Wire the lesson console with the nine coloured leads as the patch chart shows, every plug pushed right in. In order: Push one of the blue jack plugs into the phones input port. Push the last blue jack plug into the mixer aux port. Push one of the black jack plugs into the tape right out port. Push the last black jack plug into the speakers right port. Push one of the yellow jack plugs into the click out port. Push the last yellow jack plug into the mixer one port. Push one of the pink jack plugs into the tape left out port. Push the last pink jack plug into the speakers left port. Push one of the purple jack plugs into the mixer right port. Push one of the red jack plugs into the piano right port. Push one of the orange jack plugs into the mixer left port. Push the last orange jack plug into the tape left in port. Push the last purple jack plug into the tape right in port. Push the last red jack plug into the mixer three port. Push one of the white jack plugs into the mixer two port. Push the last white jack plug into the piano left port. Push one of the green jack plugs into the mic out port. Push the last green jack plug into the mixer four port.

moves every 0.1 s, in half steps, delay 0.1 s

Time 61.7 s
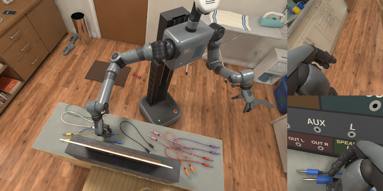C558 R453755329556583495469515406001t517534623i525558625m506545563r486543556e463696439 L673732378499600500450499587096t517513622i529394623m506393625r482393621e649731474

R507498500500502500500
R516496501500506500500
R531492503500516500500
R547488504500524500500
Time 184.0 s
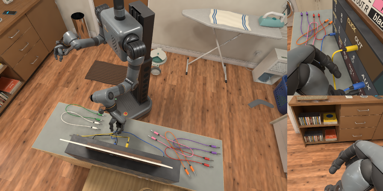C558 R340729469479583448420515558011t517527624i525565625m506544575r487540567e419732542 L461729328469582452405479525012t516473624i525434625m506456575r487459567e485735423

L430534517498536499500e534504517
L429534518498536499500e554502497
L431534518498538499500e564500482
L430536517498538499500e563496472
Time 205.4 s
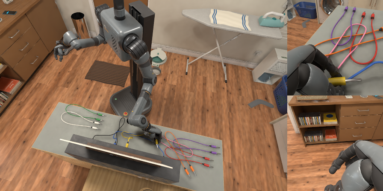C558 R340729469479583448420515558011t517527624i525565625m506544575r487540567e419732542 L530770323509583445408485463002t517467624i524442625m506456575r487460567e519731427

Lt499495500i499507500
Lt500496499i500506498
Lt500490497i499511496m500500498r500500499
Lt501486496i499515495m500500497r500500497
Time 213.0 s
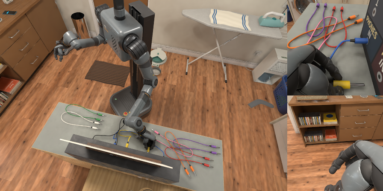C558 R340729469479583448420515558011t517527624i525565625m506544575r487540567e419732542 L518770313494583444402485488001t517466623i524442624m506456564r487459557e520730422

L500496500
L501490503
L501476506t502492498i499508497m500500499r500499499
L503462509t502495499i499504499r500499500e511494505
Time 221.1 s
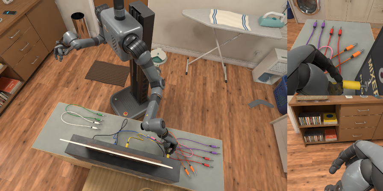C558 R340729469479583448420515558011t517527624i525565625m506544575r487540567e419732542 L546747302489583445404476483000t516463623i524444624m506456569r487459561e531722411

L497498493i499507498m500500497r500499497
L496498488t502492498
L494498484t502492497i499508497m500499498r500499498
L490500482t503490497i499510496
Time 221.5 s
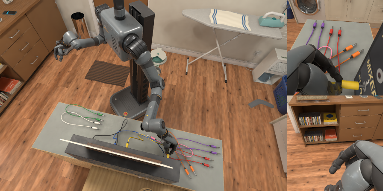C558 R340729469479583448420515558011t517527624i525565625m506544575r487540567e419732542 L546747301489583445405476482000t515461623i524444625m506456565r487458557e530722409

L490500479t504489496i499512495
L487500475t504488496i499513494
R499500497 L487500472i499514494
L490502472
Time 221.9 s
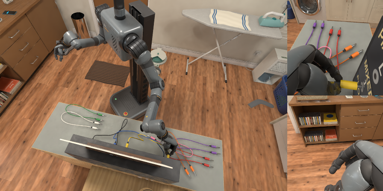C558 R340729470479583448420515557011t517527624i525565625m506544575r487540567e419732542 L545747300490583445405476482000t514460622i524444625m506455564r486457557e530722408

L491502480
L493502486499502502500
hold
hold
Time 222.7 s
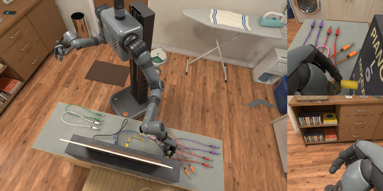C558 R340729470479583448420515558011t517527624i525565625m506544575r487540567e419732542 L545747298489583445405476482000t514459622i524444624m506455564r486457557e529722406

L495502497t503512501i501492500m500501507r500501507
R498500499 Lt502514501i501491500m500500506r500501506
Lt502512501i501492500m500500505r500501505
R499500497 L503502499500500500500t500504500i500495500m500500504
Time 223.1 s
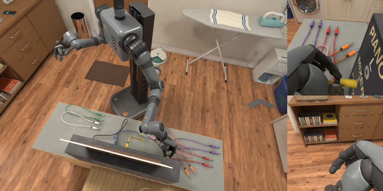C558 R340729470478583448420515558011t517527624i525565625m506544575r487540567e419732542 L544747297489583445405476483007t517469623i525437625m506456571r487459564e529722407

Li500499500
Li500501500
L501500503
hold
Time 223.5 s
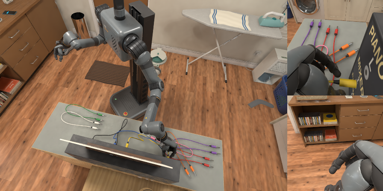C558 R340729469478583448420515558011t517527624i525565625m506544575r487540567e419732542 L544747297489583445405476483012t517473623i525433624m506456575r487460567e529722407

hold
L499498502
R501500503 L498492506
L500486514e511498509
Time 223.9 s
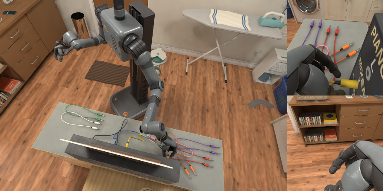C558 R340729469479583448420515558011t517527624i525565625m506544575r487540567e419732542 L544747298489583445405476483012t517473623i525434624m506456575r487460567e529722407

L504474527
L508464536500502500500
L507464538500508500500
L503474533500514500500
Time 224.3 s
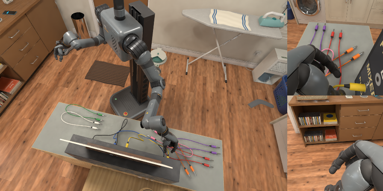C558 R340729469479583448420515558011t517527624i525565625m506544575r487540567e419732542 L546740305488583445404476485012t517473623i525434624m506456575r487460567e532722413

L500486526498524499500
L497496519498534499500
L496502514498538499500e528488544
L496504514498538499500e530484543
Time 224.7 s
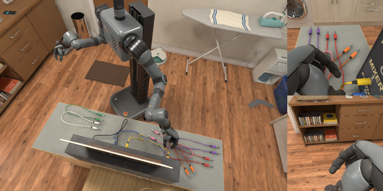C558 R340729469479583448420515558011t517527624i525565625m506544575r487540567e419732542 L545738309476582448403476507012t517473623i525434624m506456575r487460567e537721422

L494502513498538499500
L494502513498538499500
L494504513498538499500
L494504513498538499500
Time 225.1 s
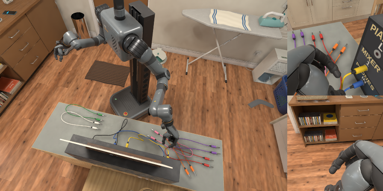C558 R340729469479583448420515558011t517527624i525565625m506544575r487540567e419732542 L543739312465582455407477530012t517473623i525434624m506456575r487460567e541719428

L494504513498538499500
L494504513498538499500e526476526
L494506513498538499500e528472523
L494508510498538499500
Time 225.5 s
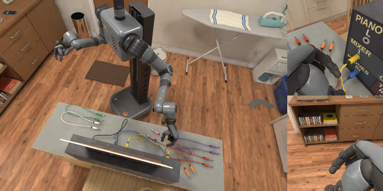C558 R340729469479583448420515558011t517527624i525565625m506544575r487540567e419732542 L542740315454582465420479555012t517473623i525434624m506456575r487460567e546714434

L494510510498538499500
L494510510498538499500
L494510510498538499500
L492510509498538499500
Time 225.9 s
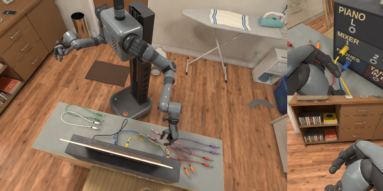C558 R340729469479583448420515558011t517527624i525565625m506544575r487540567e419732542 L540742318446582480441480578012t517473623i525434624m506456575r487460567e552707438

L492510512498538499500
L491510511498538499500
L492514509498538499500
L493518507498538499500
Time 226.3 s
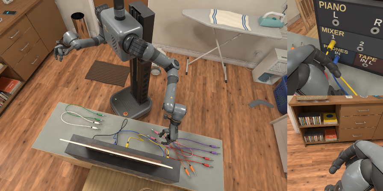C558 R340729469479583448420515558011t517527624i525565625m506544575r487540567e419732542 L538744321443582494465482592012t517473623i525434624m506456575r487460567e556703436

L493520507498538499500
L491522506498538499500
L490524505498538499500
L490528505498538499500
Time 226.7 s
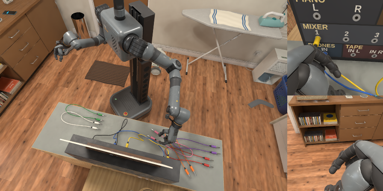C558 R340729469479583448420515558011t517527624i525565625m506544575r487540567e419732542 L536749322444582507489484598012t517473623i525434624m506456575r487460567e557701433

L491534506498538499500
L490538505498534499500
L490542508498526499500
L489542510498516499500
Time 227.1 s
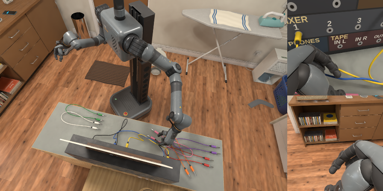C558 R340729469479583448420515558011t517527624i525565625m506544575r487540567e419732542 L534757324448583521516485598012t517473623i525434624m506456575r487460567e556702425

L494534510501508498500
L496524507
L498512503500500500500
L499504502
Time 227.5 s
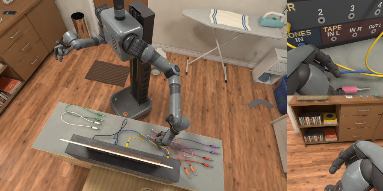C558 R340729469479583448420515558011t517527624i525565625m506544575r487540567e419732542 L533763326449583524520485597012t517473623i525434624m506456575r487460567e555704425

hold
hold
L498508503
L496520507500502500500t500499500i500501500
L490526508t500496500i500503500
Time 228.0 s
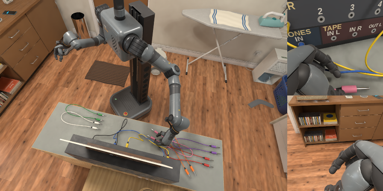C558 R340729469479583448420515558011t517527624i525565625m506544575r487540567e419732542 L532764326449583523520485597012t517473623i525434624m506456575r487460567e554705425

L486528507
L486524507t500500501i500499500
L488520507t501496499i500504499m500500499r500500499
L492514505t500501500i500499500m500499500r500499500
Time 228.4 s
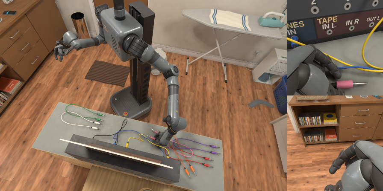C558 R340729469479583448420515558011t517527624i525565625m506544575r487540567e419732542 L530769328449583524520485597008t517470623i525436624m506456575r487460567e553706426

L496514502t500497499i500503500m500500499r500500499
L498514503500500500500t500494499i500505499m500500497r500500497
Lt500491498i499507498
Lm500500497r500500497
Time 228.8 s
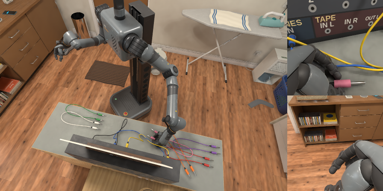C558 R340729470479583448420515558011t517527624i525565625m506544575r487540567e419732542 L529770328449583523520486597004t518468623i525440623m506456573r487460565e552707426

Lt500492498i500505499m500500497r500500497
Lm500500497r500500497
Lt499492498m500500497r500500497
Li499505498m500500497r500500497
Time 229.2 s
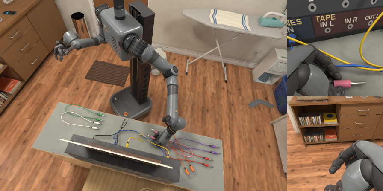C558 R340729470479583448420515558011t517527624i525565625m506544575r487540567e419732542 L529770329449583523520485597003t518468623i525441623m506456569r487460561e552707426

Lt499491498m500500497
L497510501t500490498i500506498m500500497r500499498
L497504501m500500497
L498502499m500499498r500499499
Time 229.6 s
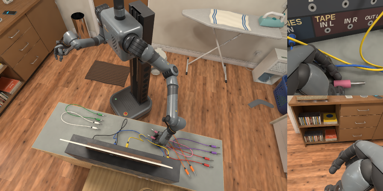C558 R340729470479583448420515558011t517527624i525565625m506544575r487540567e419732542 L529770329449583524520485597002t518467623i525441623m506456565r487459558e552707426

L497502498t500490497i499508498r500499499
Lr500499499
hold
hold
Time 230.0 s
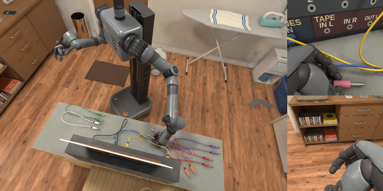C558 R340729469479583448420515558011t517527624i525565625m506544575r487540567e419732542 L529770329449583524520485597002t517466623i525442624m506455564r487458557e552707426

Lt501487496i499510496r500499500
Li499511496
L501502498
hold
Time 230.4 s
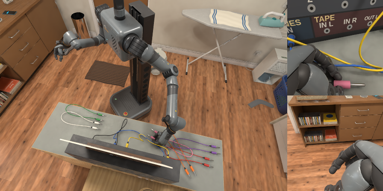C558 R340729469479583448420515558011t517527624i525565625m506544575r487540567e419732542 L529770329449583524520485597001t517466623i525442624m506455564r486457557e552707426

L501500498
hold
L501496498
L504488498
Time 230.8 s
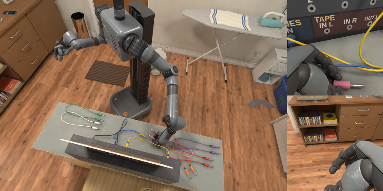C558 R340729469479583448420515558011t517527624i525565625m506544575r487540567e419732542 L529770329449583524520485597001t516466623i525442624m506455564r486457557e552707427

L507472497t502490497i499508497
L507458497t502494499i499504499
L506450499500498500500t502495499
L503446499500494500500i500504499m500500501
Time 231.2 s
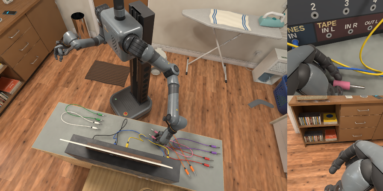C558 R340729469479583448420515558011t517527624i525565625m506544575r487540567e419732542 L530764328449583523520485597001t515466623i525441624m506455564r486457557e554705427

L491448506500486500500t502494499r500501501
L481450514500478500500
L470450521500470500500i500506498e493508555
L463452524500464500500t502492498i500508497e480520561
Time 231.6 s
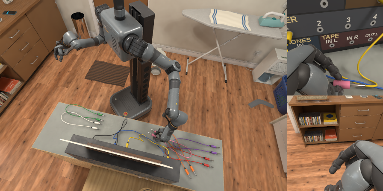C558 R340729469479583448420515558011t517527624i525565625m506544575r487540567e419732542 L528752329447583517508485599001t516465623i525441625m506455564r487458558e556703436

L459452526500462500500t502491497i499509497r500499499e473526561
L459454526499462502500t502489497i499510497m500500499e468528553
L460460522501462503500t502488496i499511496e466528545
L461468520502462501500t503487496i499513495
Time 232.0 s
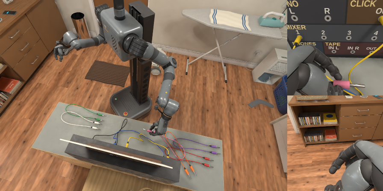C558 R340729469479583448420515558011t517527624i525565625m506544575r487540567e419732542 L519742334445583501480486597000t515464623i525441625m506455564r486457557e549709448

L460484517500460500500
L458498513499460502500i499514495
L457512508499462502500e446542518
L456526505500462500500e460530510
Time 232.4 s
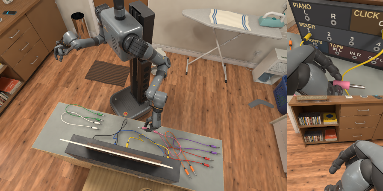C558 R340729469479583448420515558011t517527624i525565625m506544575r487540567e419732542 L510739337446583485453485587000t515464623i525442625m506455564r486457557e538716453

L457542501500460500500t503489497i499511496e469520504
L456548498500462500500t503490497i499510496e473518497
L458536502500462500500t503494499i500505498e480516490
L463512505500462500500e489514484
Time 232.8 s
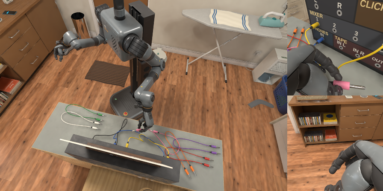C558 R340729469479583448420515558011t517527624i525565625m506544575r487540567e419732542 L501748337452583471431485570000t515464623i525442625m506455564r486457557e533721453

L471472512499462502500m500500501r500501501e503508473
L479440518499462502500e512504463
L483430520499460502500i499508498e516504449
L482442517499460502500t502492497i499509497e500512441
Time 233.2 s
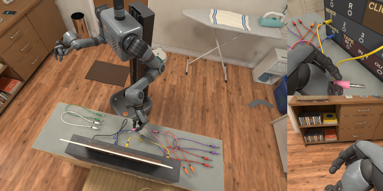C558 R340729469479583448420515558011t517527624i525565625m506544575r487540567e419732542 L495740339462583458414485548000t515464624i525441625m506455564r487458557e534722445

L480480506500462500500t503491497i499510496r500499499e484520444
L475520494500462500500t503489497i499512496m500500499e468526451
L475556484500462500500t503488496i499512495e460526458
L475574479499462502500t503492498i499508497e451528466
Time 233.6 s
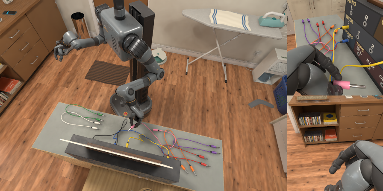C558 R340729469479583448420515558011t517527624i525565625m506544575r487540567e419732542 L491739339476582448403485521000t515464623i525441625m506455564r486457557e528727435

L476578478499464502500t503495498i499506498e443528470
L478572474499468502500m500500501r500501501e442524472
L484560466500476500500e451516469
L489548457502486501500t503493499e463510465
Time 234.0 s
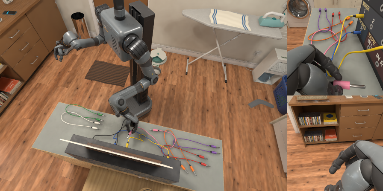C558 R340729469479583448420515558011t517527624i525565625m506544575r487540567e419732542 L486755334489581443401485497000t516465623i525441625m506455564r486457557e517732428

L496536450502494501500t502492498i499508497e476506463
L501526451500498500500t502490497i499510496m500500499r500499499
L502514463t503489497i499511496
L501508479t503488496i499512495e487502491
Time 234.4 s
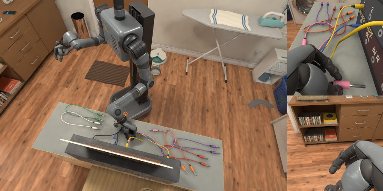C558 R340729469479583448420515558011t517527624i525565625m506544575r487540567e419732542 L485762323492582443401485492000t515464623i525441625m506455564r486457557e513733421

L501504491t503489497i499511496e487502501
Lt503494498i499506498e494502501
hold
Lm500500501r500501501
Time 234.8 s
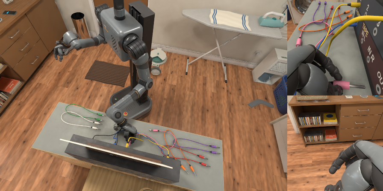C558 R340729469479583448420515558011t517527624i525565625m506544575r487540567e419732542 L486763322492582443401485492000t515464623i525441625m506455563r486457557e511733421

L498500499
L494500494503494499500
L490498489506490499500
L485496483508486498500
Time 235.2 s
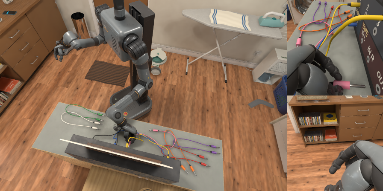C558 R340729469479583448420515558011t517527624i525565625m506544575r487540567e419732542 L485763321494582444402485489000t516465623i525441625m506455564r487458557e508733419

L484498480510484499500
L487498480507488500500
L493498481e473498483
L496500483e477500492
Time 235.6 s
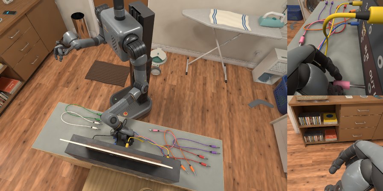C558 R340729469479583448420515558011t517527624i525565625m506544575r487540567e419732542 L482763317499586448403487480000t516465623i525441625m506455564r487458558e501733412

L498502484e480500494
L497502486
L497502491
L499500494
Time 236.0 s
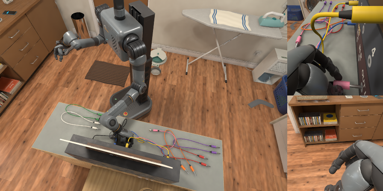C558 R340729469479583448420515558011t517527624i525565625m506544575r487540567e419732542 L482763314499586448403487480000t516465623i525441625m506455564r487458558e498733411

hold
Lt503492498i499508497
Lt503491498i499510497r500499499
Lt503489497i499511496m500500499
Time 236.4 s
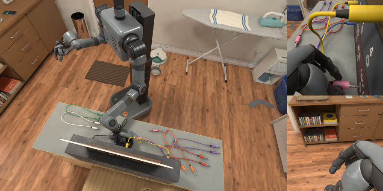C558 R340729469479583448420515558011t517527624i525565625m506544575r487540567e419732542 L482763313499586448403487480000t515464623i525441625m506455564r487458557e498733411

Li499512496
L499502497t503492498i499509497
Lt501497499i500503499
Lt500501500i500499500m500500501
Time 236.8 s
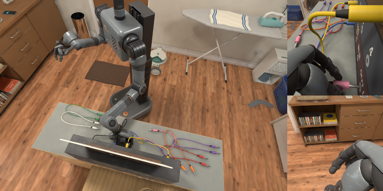C558 R340729469479583448420515558011t517527624i525565625m506544575r487540567e419732542 L482763313499585448403487480000t515464623i525441625m506455564r486457557e498733410

Lt500502500i500499500
Li500498500
L500502500t501502500
hold
Li500499500
hold
